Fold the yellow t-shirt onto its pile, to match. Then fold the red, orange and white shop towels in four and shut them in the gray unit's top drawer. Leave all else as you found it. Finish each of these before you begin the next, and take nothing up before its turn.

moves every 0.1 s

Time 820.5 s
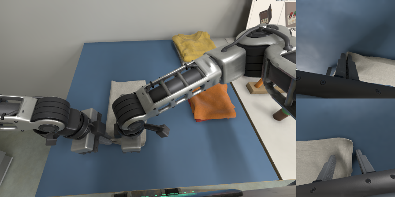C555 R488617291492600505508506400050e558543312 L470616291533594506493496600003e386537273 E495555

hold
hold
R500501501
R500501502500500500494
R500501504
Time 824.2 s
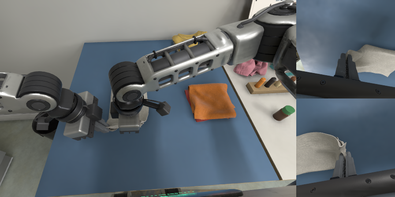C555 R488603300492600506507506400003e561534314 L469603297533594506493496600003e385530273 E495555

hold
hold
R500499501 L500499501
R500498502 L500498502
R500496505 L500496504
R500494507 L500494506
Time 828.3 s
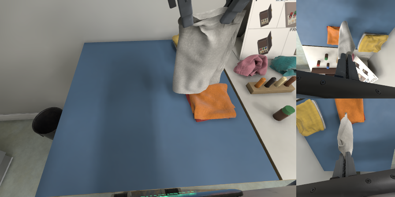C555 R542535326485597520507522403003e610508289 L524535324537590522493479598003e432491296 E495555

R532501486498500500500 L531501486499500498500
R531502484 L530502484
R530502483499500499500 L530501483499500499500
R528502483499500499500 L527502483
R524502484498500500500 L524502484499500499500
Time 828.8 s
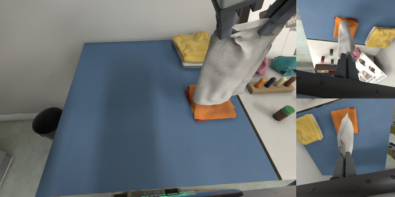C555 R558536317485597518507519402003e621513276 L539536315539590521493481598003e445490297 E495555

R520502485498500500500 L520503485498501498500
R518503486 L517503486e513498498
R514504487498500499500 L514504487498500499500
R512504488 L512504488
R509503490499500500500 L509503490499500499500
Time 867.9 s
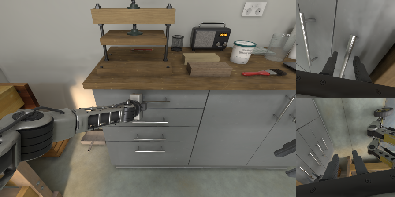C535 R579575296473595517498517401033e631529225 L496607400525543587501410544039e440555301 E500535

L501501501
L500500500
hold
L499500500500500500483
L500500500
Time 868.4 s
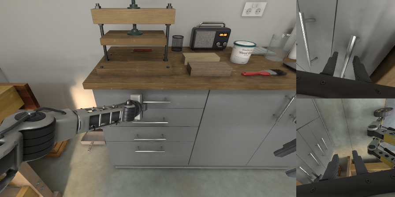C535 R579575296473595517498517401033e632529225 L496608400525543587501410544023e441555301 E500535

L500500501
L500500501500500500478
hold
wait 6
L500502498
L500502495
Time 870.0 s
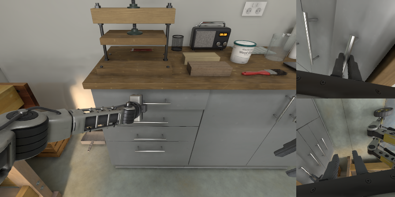C535 R579575296473595517498517401033e632529225 L496607396525542587501410544012e437554300 E500535

L500502483e487500498
L500502490e493500499
L500502496e498501500
Le499500500
hold
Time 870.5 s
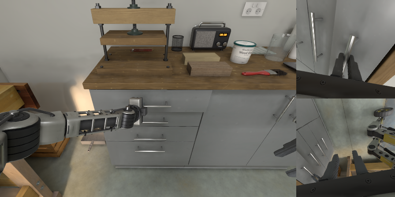C535 R579575296473595517498517401033e632529225 L496607392525542587501410544012e433554300 E500535

hold
L500502497
L500502495
L500502491
L500502487
L500502484
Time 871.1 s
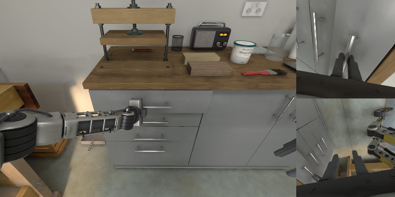C535 R579575296473595517498517401033e632529225 L496607389525542587501410544012e431554300 E500535

L500502482
L500502479
L500502476
L500502473e487500496
L500501472e487499496
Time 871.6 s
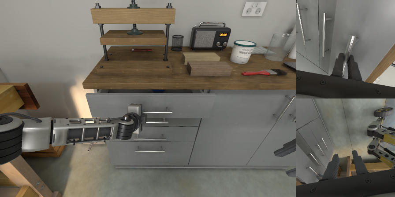C535 R579575296473595517498517401033e631529225 L496607378525542587500410543012e425555298 E500535

L500502470e487501495
L500502469e487503494
L500501467e488503494
L500501466e489503494
L500501466e490504494
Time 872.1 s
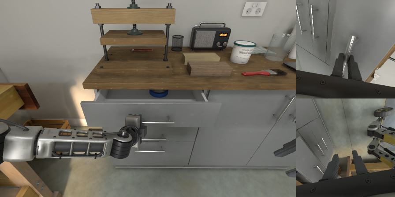C535 R579575296473595517498517401033e631529225 L496607362525542587500410543012e418557295 E500535

L500501467e491505494
L500501468e491505494
L500501469e493504495
L500501470e494504495
L500501471e495505495
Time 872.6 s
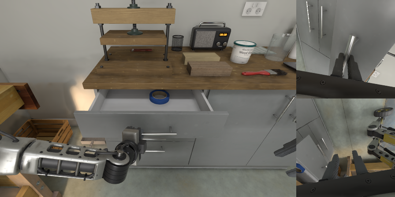C535 R579575296473595517498517401033e631529225 L496607346525542587500410544012e414559292 E500535

L500501473e496505496
L500501475e497505496
L500501478e498505496
L500501481e498504497
L500501485e499503498
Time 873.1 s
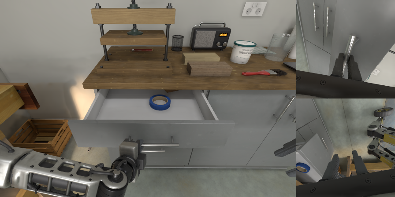C535 R579575296473595517498517401033e632529225 L495607334525542587500410544012e413562290 E500535

L500501488
L500501491
L500501493
hold
hold
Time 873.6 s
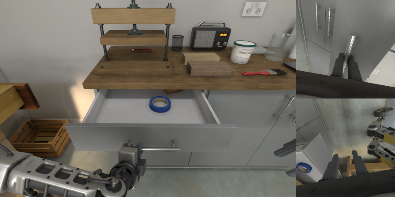C535 R579575296473595517498517401033e631529225 L495607331525542587500410544012e413563289 E500535

hold
L501501498
L500501496
L500501493
L500501490
L500501487
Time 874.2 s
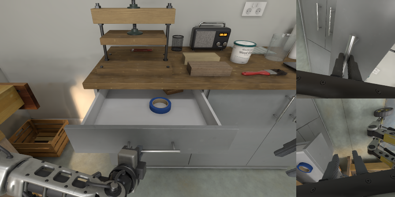C535 R579575296473595517498517401033e631529225 L495607328525542587500410543012e413564289 E500535

L500501485
L500501484
L500501483
L500501483
L500501483e502503499
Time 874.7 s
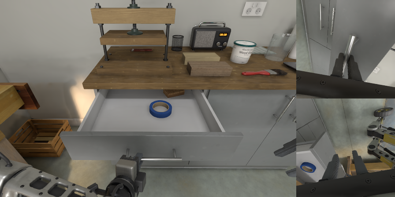C535 R579575296473595517498517401033e631529225 L495607320525542587500410543012e413566287 E500535

L500501484
L500501485
L500501487
L500501489
L500501492
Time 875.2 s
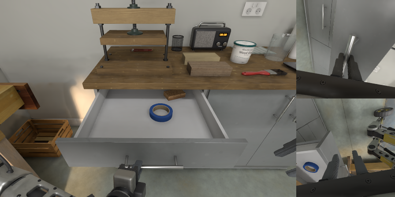C535 R579575296473595517498517401033e631529225 L495607314525542587500410543012e414569286 E500535

L500501494
hold
hold
hold
L500501499499501500512
L500501498499501500524
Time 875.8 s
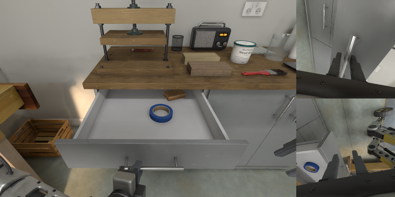C535 R579575296473595517498517401033e632529225 L495607313525543587501410544035e414569286 E500535

L500499498
L500498498
hold
hold
hold
L500499497499499500500
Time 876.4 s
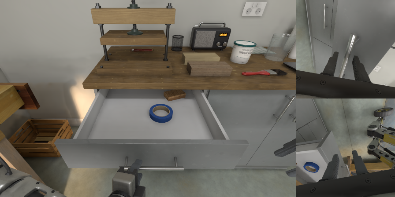C535 R579575296473595517498517401033e632529225 L495607312525543587501410544036e414569286 E500535

L499498493499498501500
L500496487497497502500
L501493484496496502500
L502487488494494503500e516504506
L502483494491494503497e517499509
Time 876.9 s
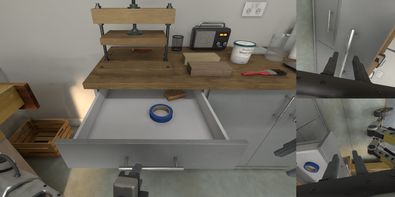C535 R579575296473595517498517401033e632529225 L495602306517551584501414552036e419572286 E500535

L504477500489495503500
L505472503489496503497
L506469505489497503500
L505469506489497502496
L503470508490498501500
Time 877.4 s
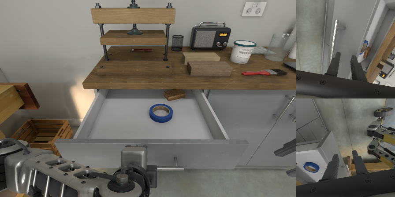C535 R579575296473595517498517401033e631529225 L498587308509568573500427568026e427568292 E500535

L500470511492500500496e503478512
L498471515494501500500e494466515
L497473519494501499497e488459514
L497477523494501498500e484460509
L497481524495501498497e483464505
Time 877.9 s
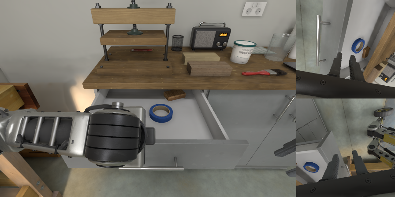C535 R579575296473595517498517402033e631529225 L497573317511576564501435576016e424551299 E500535

L497484526496502498500e484473501
L497487527497502498500
L497489530497502498500
L496491531497502498496
L496494528498501498500
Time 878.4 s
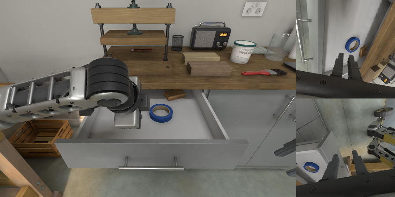C535 R579575296473595517498517401033e631529225 L495567333516579559501440580012e417543298 E500535

L497496523499501498500
L499498516499501498500
L499499511
hold
hold
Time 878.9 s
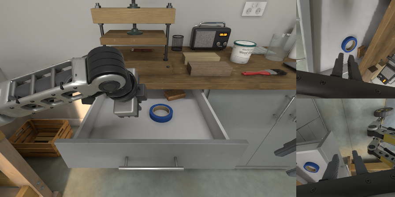C535 R579575296473595517498517401033e632529225 L495566339518580558501441581012e416543298 E500535

hold
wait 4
B498500500
B492500500
L500500499 B484500500
B475500500
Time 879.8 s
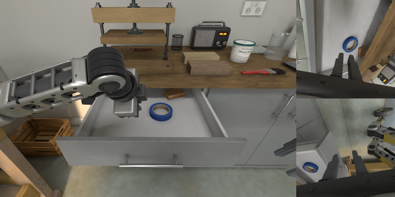C535 R579575296473595517498517401033e632529225 L495566339518580558500441581012e416543297 E500535

B467500500
B459500500
B452500500
B446500500
B441500500
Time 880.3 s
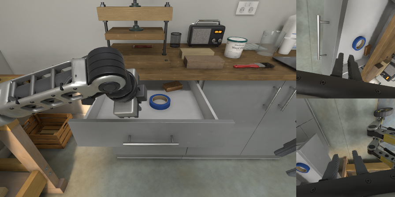C535 R579575296473595517498517401033e632529225 L495566339518580558501441581012e416543298 E500535

B436500500
B433500500
B430500500
B429500501
B428500501
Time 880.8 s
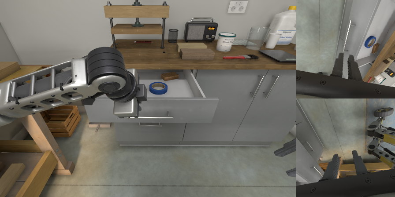C535 R579575296473595517498517401033e632529225 L495566339518579558500441581012e416543298 E500535

B429500500
B430500500
B433500500
B436500500
B441500500
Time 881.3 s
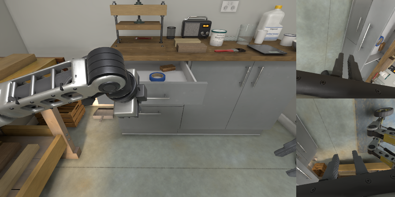C535 R579575296473595517498517402033e632529225 L495566339518579558500441581012e416543298 E500535

B446500500
B453500500
B460500500
B467500500
B475500500
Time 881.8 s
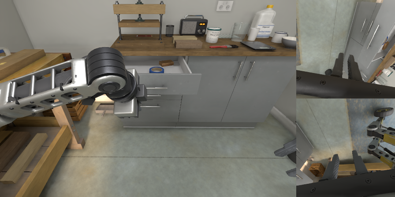C535 R579575296473595517498517402033e632529225 L495566339518579558500441581012e416543298 E500535

B483500500
hold
B498500498
B499500493
B498500486
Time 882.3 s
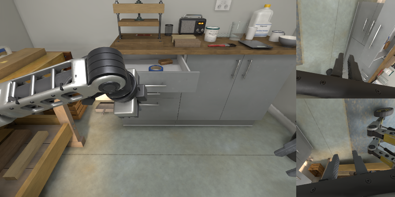C535 R579575296473595517498517401033e632529225 L495566339518580558500441581012e416543297 E500535

B497500478
L501500500 B496500471
B494500465
B493500459
B493500452
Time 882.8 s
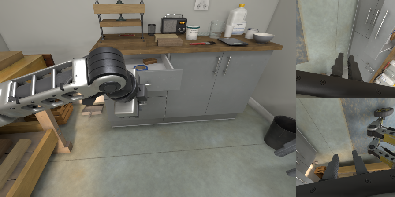C535 R579575296473595517498517401033e632529225 L495566339518579558500441581012e416543298 E500535

B492501446
R501500499 L501500500 B491501441
B491500437
B491500432
B490501428
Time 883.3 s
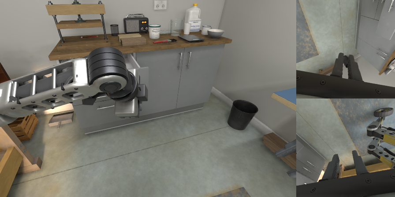C535 R580575295473595517498517401033e631529224 L495566339518580558501441581012e416543298 E500535

L500500500500501500500 B489501424
B488501421
B488501418
B488501416
B488501415
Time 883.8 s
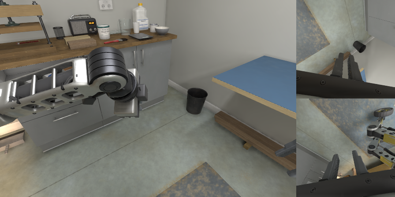C535 R580575295473595517498517402033e631529224 L495566339519580558501441581012e416543298 E500535

B488501414
B487501414
B487501414
B488501415
B488501417
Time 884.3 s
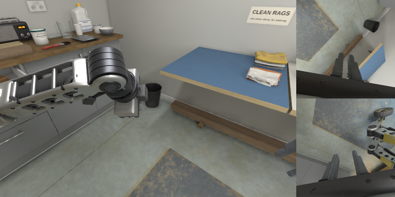C535 R580575295473595517498517402033e631529224 L495566339519580558501441581012e416543298 E500535

B488501419
B489501421
B489501424
B490500428
B490500432
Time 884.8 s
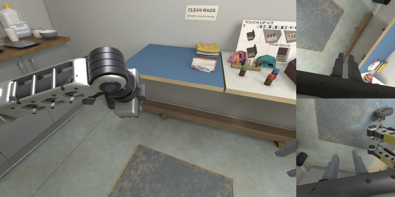C535 R580575295473595517498517402033e632529224 L495566339519580558501441581012e416543298 E500535

B491500436
B491501442
B492501447
B493501453
L499500500 B495500459
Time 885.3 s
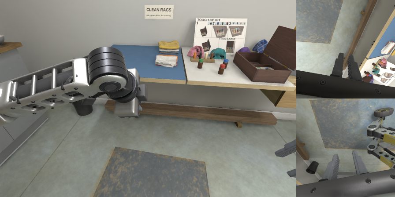C535 R580575295473595517498517402033e631529224 L495566339519580558501441581012e416543298 E500535

R499500501 B496500466
B496500472
B496500478
R500500500 B498500485
L499500500500499500500 B499500493
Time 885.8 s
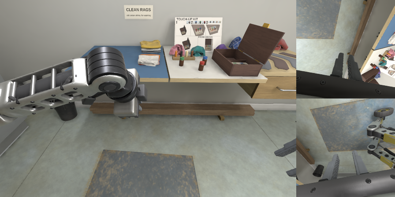C535 R579575296473595517498517402033e631529225 L495566339519579558501441581012e416543298 E500535

B502500498
B508500500
B516500500
B525500500
B533500500
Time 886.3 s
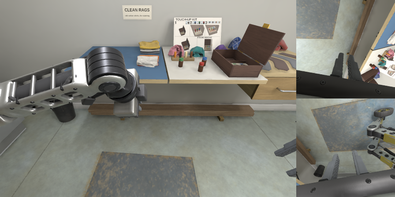C535 R579575296473595517498517402033e632529225 L495566339518579558501441581012e416543298 E500535

B541500500
B547500500
B553500500
B558500500
B563500500
